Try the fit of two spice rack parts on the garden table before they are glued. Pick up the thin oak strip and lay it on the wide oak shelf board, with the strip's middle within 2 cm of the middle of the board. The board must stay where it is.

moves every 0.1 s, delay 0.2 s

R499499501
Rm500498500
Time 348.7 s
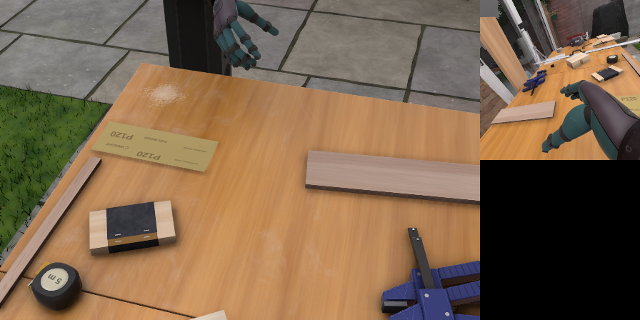C544 R511658497577554465463493407096t515488623i521606624m504606625r487607622l472604602e490548540

Ri498500500m500481499r500489501l500498501
Ri496500500m500456485r500458494l502476507
Ri495500500m502445462r502437467l506446496
Rm502459456r503450448l507439468
Ri498500500m502483469r502477457l505462455
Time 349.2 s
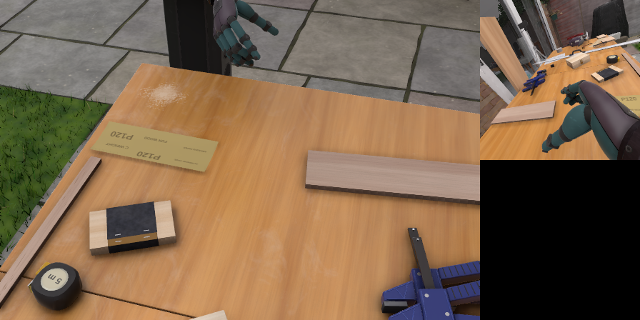C544 R511658497577554465463493407086t515488623i518605624m504572617r487577620l473589608e489548541

Rl501489465
Rm500499494l500500486
Rt500501500i500499500m500500496r500501495l500501494
R495500498501502500500t500512501i500489501
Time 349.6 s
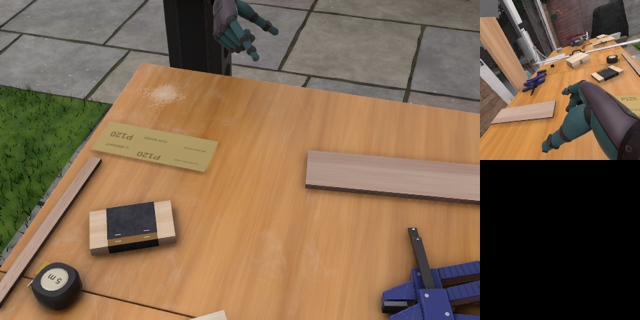C544 R511658497577554465463493407072t515488623i515605624m506544578r490539571l478538564e489548541

R488500493502505501500t500514501i500488501
R478499485504509501500t500515501i500485501
R467499478505513502500t500513500i500486500
R458500471507517503500t500513500i500487500
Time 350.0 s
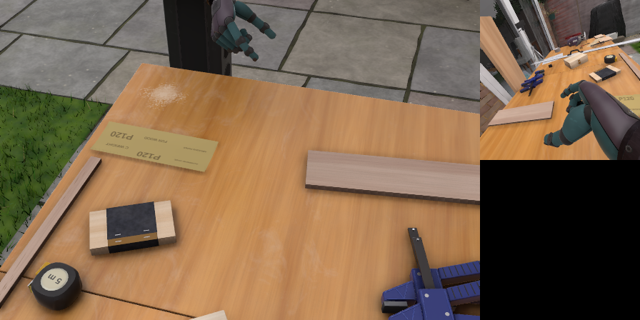C544 R509658495575555464460494409054t515500624i516594625m506544575r490540566l478539560e489548541

R451501466509519503500t500507500i500493500
R447502463510521504500t500513499i500489499m500500498r500500499l501500499
R445503463510522504500t500503500i500496500m500500499r500500499
R445504463510523504500t500502500r501500500e492496504
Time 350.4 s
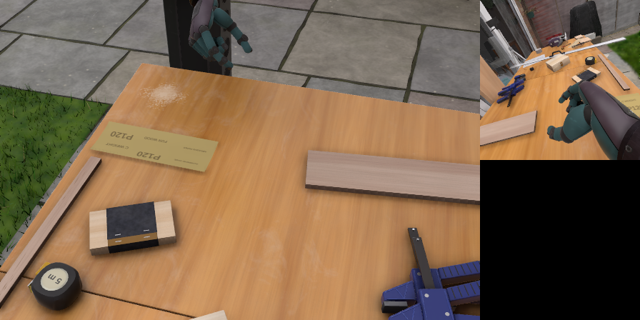C544 R495658485566560455444500417034t515513624i516580625m506544575r490540566l478539560e482544543

R445504463510523504500t501509499i501489499r500500499e497499501
R445505462510523504500t501524495i502476494m500500497r500500497l500500498e502503496
R445506462510522504500t499499500i499503500m500500501r500500501l500500501e507506491
R446508462510522504500t499490501l500500501
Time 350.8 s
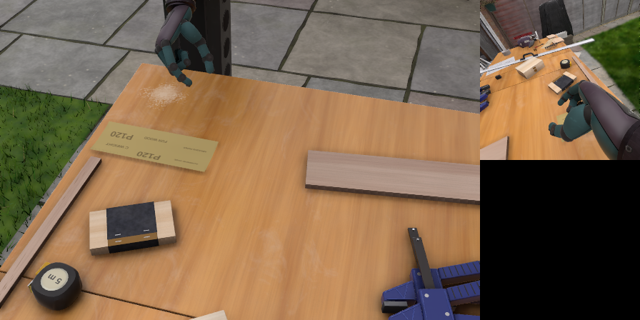C544 R473661471549569447422507438012t516527623i516564623m506544573r490540565l479539559e478542544

R446508462510522504500m500500502r500500502
R446510462510523504500t500494501
R446511462510523504500
R447513462510523504500
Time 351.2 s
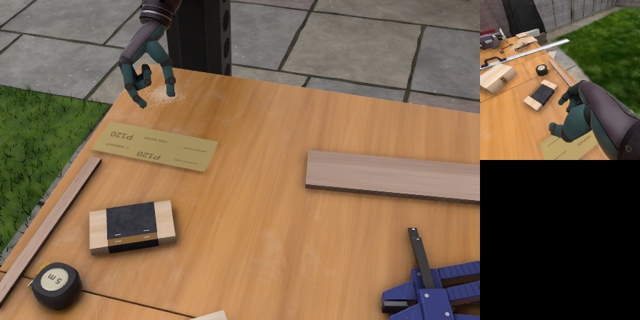C544 R457664459534576445410509457026t515518624i515576625m506544574r490540566l479539560e481545540

R448513461510522504500
R449515460510522504500
R450517460509522504500e542587458
R451521460509522504500e526592457
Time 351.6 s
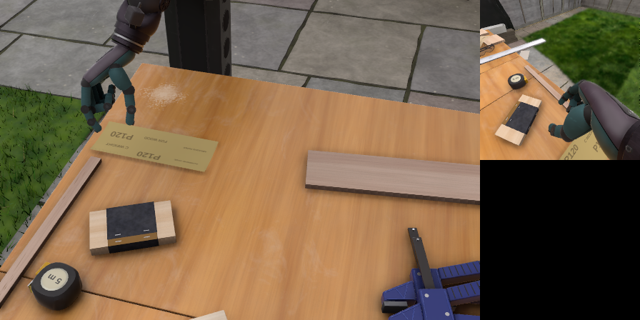C544 R438669446517584448402509483028t515517625i515576625m506544574r490540566l479539560e494559529

R453525461510522505500e506591456
R458529464510521504500e491586459
R465532468509520504500e480578464
R474532475507516503500
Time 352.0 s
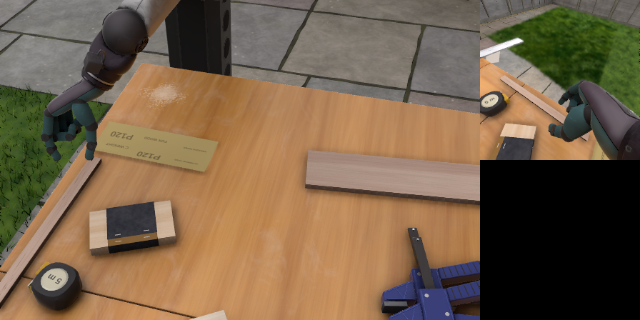C544 R420677431499590457401505512028t515517625i515576625m506544574r490540566l479539560e504595511

R484528483505512503500
R491520491503508502500
hold
hold
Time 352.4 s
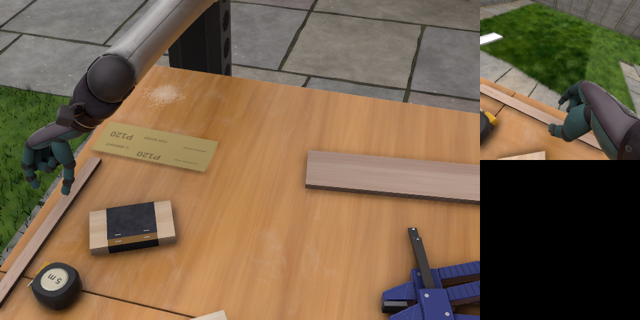C544 R413686425491593464404501527028t515517625i515576625m506544574r490540566l479539560e498610505

R499500500
hold
hold
R498508494t500503500
R496517488t501510499i501494500m500500499r500500499l500500499
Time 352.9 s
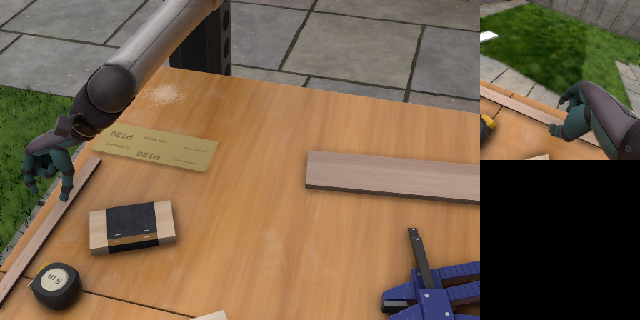C544 R412688424489593465404500529028t515517625i515576625m506544574r490540566l479539560e496614504

R494527483t500502500i500497500m500500501r499500500l501500500
R494531481500500499500t501509498i501492499m500500499r500500499l500500499
R495528484t500497500i500501500m500500501r500500501l500500501
R496523489
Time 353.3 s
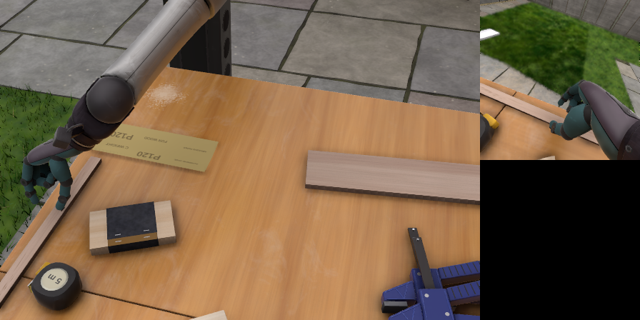C544 R411693421489593466404500529020t515523624i515573625m506544574r490540566l479539559e493618502

R497515494i499503501
R498509497
R499504499r500500499
hold
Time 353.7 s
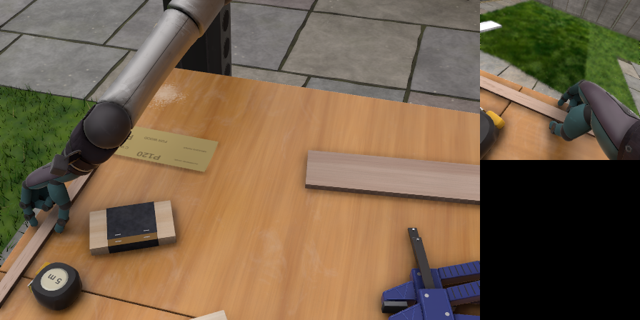C544 R410702416490593466404500530022t515521624i515573625m506544575r490540567l479539560e486625500

hold
R500502500t500505501i500494500
Rt500504500i500495500
R500501500t500505500i500494500
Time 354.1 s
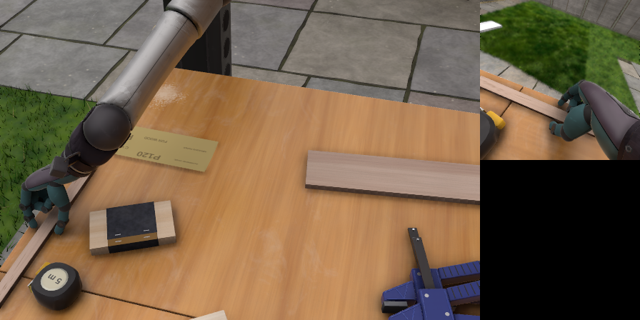C544 R410702415489593466404500529022t515521624i515573626m506544575r490540566l479539560e485625499

Rt501505500i500494500
Ri500494500
Rt500504500i500493500
Rt500505500i501493500
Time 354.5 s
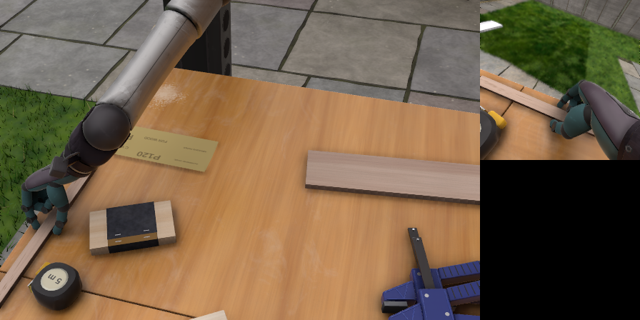C544 R410701415490593465404500529015t515526624i515567626m506544575r490540566l479539560e485625499

Rt500505500i501492500
Rt500503499i501494498
R500502501t500507498i501490497m500500498r500500499l500500498
Rt501512496i502486495m500500497r500500497l501500497
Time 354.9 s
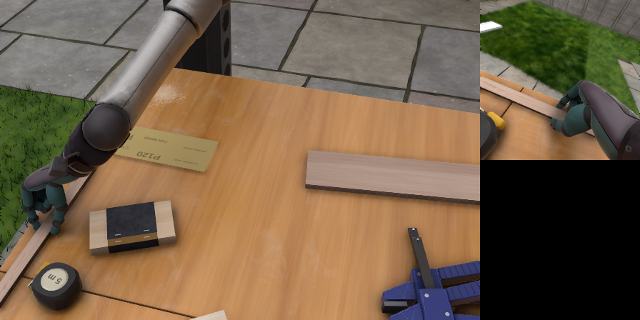C544 R409701415489593466404500529011t515528625i515564627m506544575r490540566l479539560e485625499

Rt501514496i502485495
R500498501t501514496m500500497r500500497l501501497
R501493501m500500497r500500497
R501485501m500500497l500500498
R500476502t501510498i502489497m500500497r500500497l500500498
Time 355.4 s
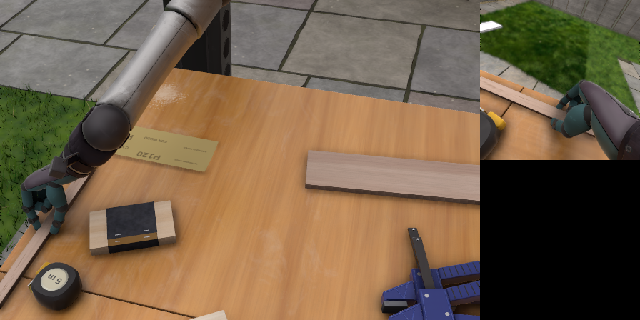C544 R409701415489593466404500529009t515528624i515562626m506544572r490540563l479539557e485625499

R502468502t500506499i501492498m500500497l500500498
R505464502t501508499m500500497r500501498l500501498
R505467502t501510498i501490498m500500497
R504473502t502512497i502489497m500500497r500501499l500501499
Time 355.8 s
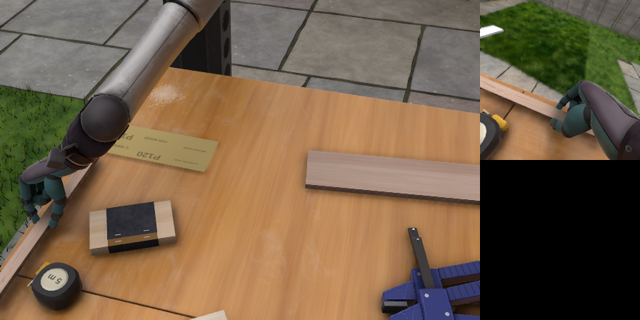C544 R410695415490593465404500529010t515528625i515562626m506544568r490540559l479540554e487621500

R502483502t501512497i502488496r499501498l500501498
Rt501514496i502486495m500501498
Rt501515496i502485495r500501499
Rr500502499
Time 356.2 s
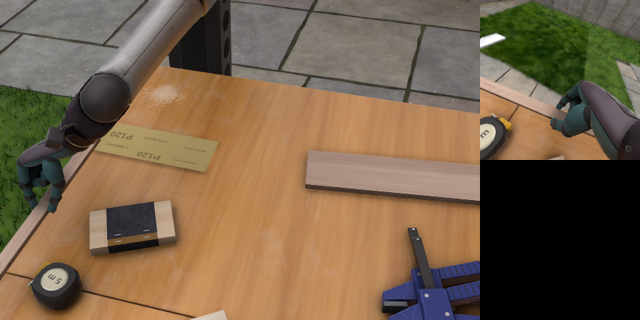C544 R412686416490593465404500529010t515528625i515562626m506544564r490541558l478541552e489615501

hold
hold
hold
hold
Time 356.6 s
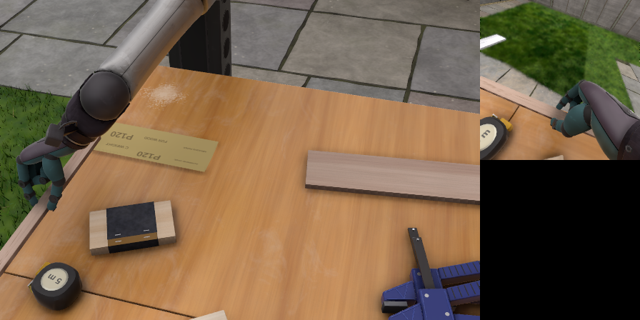C544 R412686416490593466404500529010t515528625i515562626m506545563r490543556l478541551e489614501

R499498502
hold
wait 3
R506495503500497500500e508501503
R514491505500495500500e516496507
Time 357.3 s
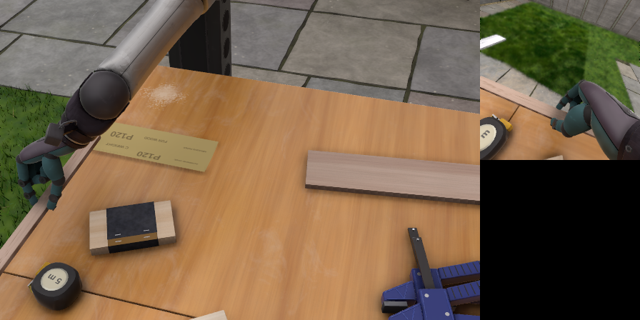C544 R412685416490593466404500529010t515528625i515562626m506545563r490543556l478541551e490614501

R528486507500490500500e527485514
R540483509500487500500e534477520
R552483511500483500500e540473526
R560483513500480500500
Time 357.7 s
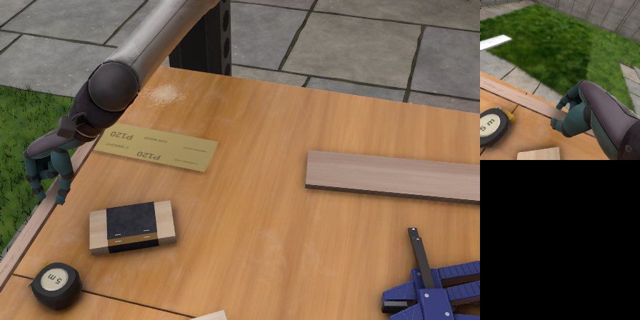C544 R417683417492593465403500523010t515528625i515562626m506545563r490543556l478541551e494612503

R565485514500479500500
R568487515500478500500
R568489515500478500500
R569490515500478500500
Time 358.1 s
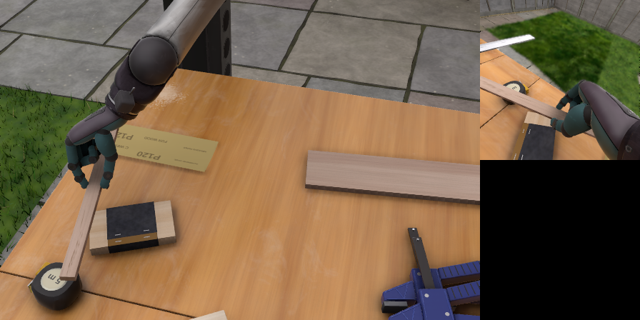C544 R438677420500593464400500500010t515528625i515562626m506545563r490543556l478541551e508603512

R568491514500478500500
R569493514500478500500
R568494514500478500500
R569495514500478500500
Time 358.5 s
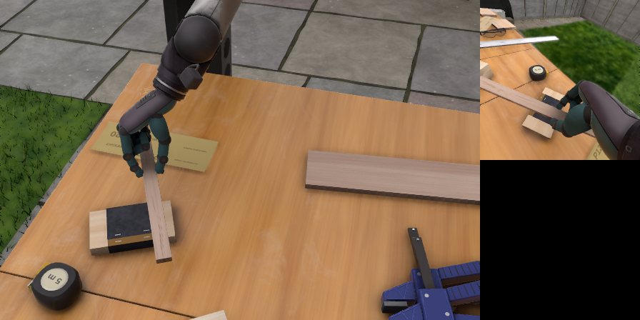C544 R461674425509593465403500475010t515528625i515562626m506545563r490543556l478541551e518593524

R569495515500478500500
R569495514500478500500
R569497514500478499500
R569498514500478499500
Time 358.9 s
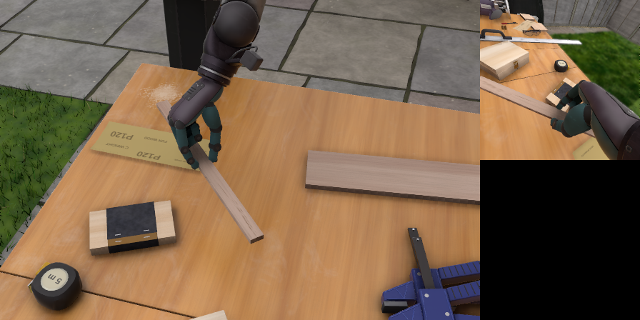C544 R488673430518593469414500449010t515528625i515562626m506545563r490543556l478541551e524584537

R569499514500478500500
R569499514500478500500
R570500514500478500500
R570501513500478499500
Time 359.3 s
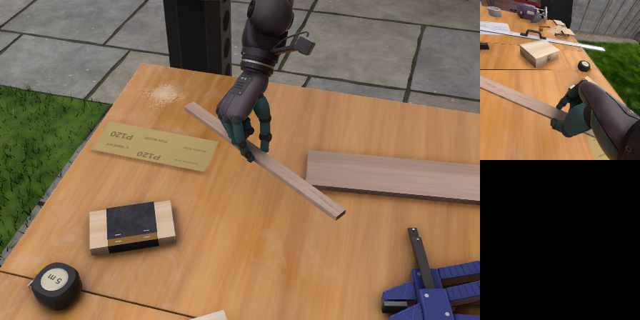C544 R508673433524593474428500431010t515528625i515562626m506545563r490543556l478541551e525580542

R569502514500478499500
R569504514500478500500
R569506514500478500500
R569508513500478500500t502515496i502486496
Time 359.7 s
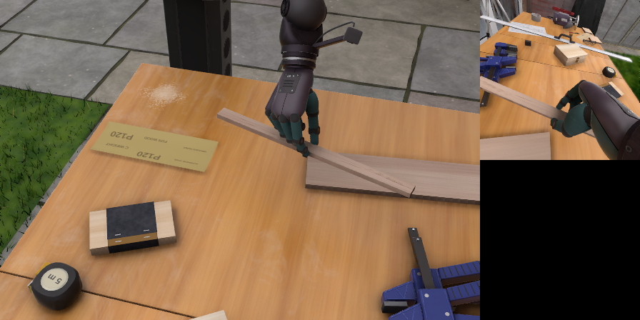C544 R532674437530593481447500415010t515528625i515562626m506545563r490543556l478541551e526577546

R568512513500478499500
R567515513500479499500
R566520513500482499500
R562526512500486500500
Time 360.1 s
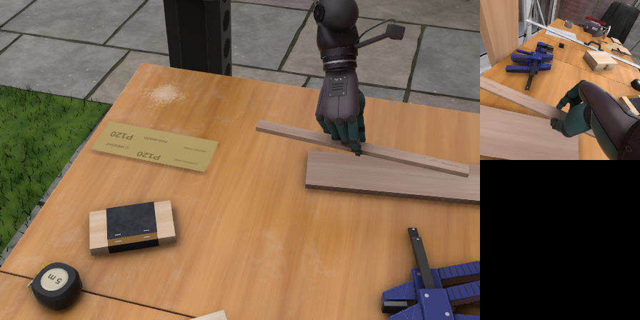C544 R558678442534594491473500404010t515528625i515562626m506545563r490543556l478541551e526579544

R551532511500491500500
R539535509
R524534507
R514530505
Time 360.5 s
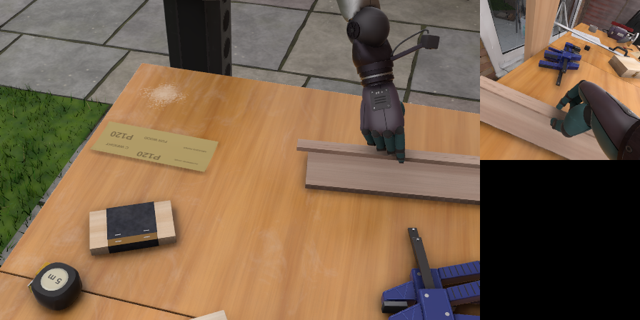C544 R575686445535594495486500401010t515528625i515562626m506545563r490543556l478541551e529587543

R506523503
R502517501
R500511501
R499506500
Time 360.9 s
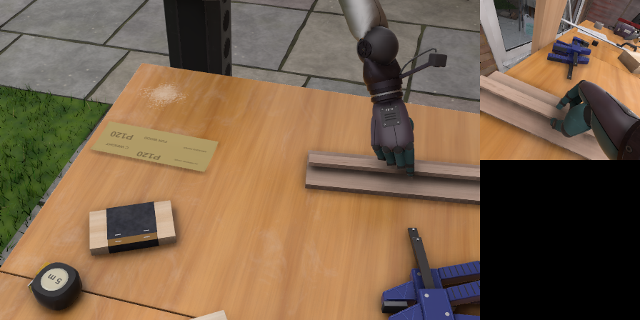C544 R581696446535594495486500401010t515528625i515562626m506545563r490543556l478541551e533598543

R499502501
hold
R499501501
hold
hold
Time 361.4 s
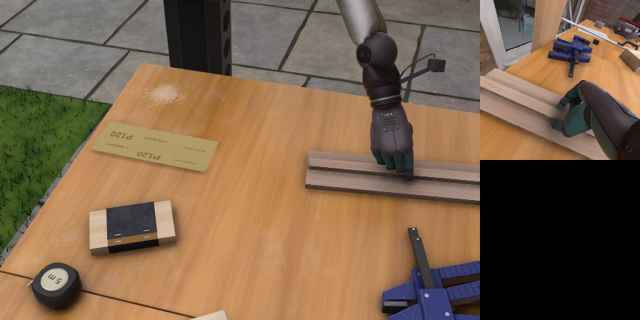C544 R581698446535593495486500401010t516528625i515562626m506545563r490543556l478541551e534600543

R499500501t502511497i502489497
R499499501t500504499i500496499
Rt500499500i500501500
R499498501
R499494501t500498500i500503500
R498488501t500496500i499506500m500500501
R498477502t500486499i500515499m500501503r500500503l501498503
R496466504t500496499i500505499m500499506r500499504l500498505e499478510
R493456509t500489499i500512499m500497506r500498507l500499504e496467515
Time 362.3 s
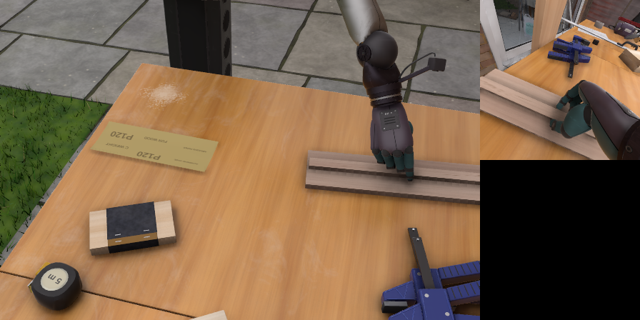C544 R581697446535594495486500401015t515525625i515565626m506545563r490543556l478541551e534599543

R489449513t500487500i500514500m500498507l500500502
R486452517t500488500m500500505r500500503l501500502
R483459518r500500502
R484471517m500500502r500500502l500500502
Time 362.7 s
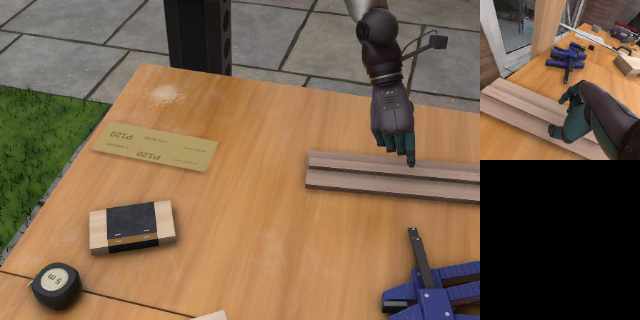C544 R579685448535593495486500401035t515512624i515581626m506543570r490541563l478540556e532589547

R488480514l500500502
R492489509r500499501
Rr500499501
Rl500500501
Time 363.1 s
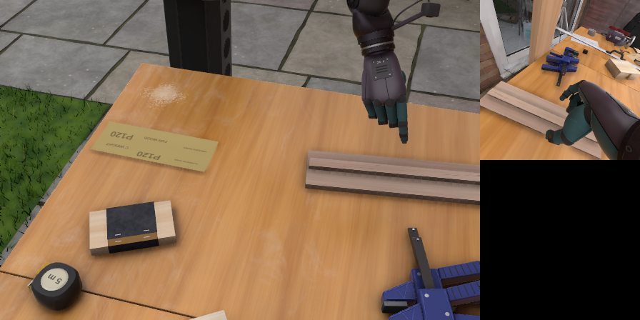C544 R574673454535593495486500401045t515505624i515588626m506543574r490541565l478539558e529577552

hold
hold
hold
hold
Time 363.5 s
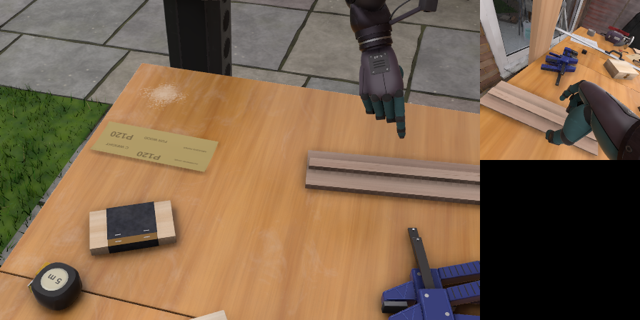C544 R573672455535594495486500401045t515505624i515588626m506543574r490540566l478539559e528575553

hold
hold
hold
hold
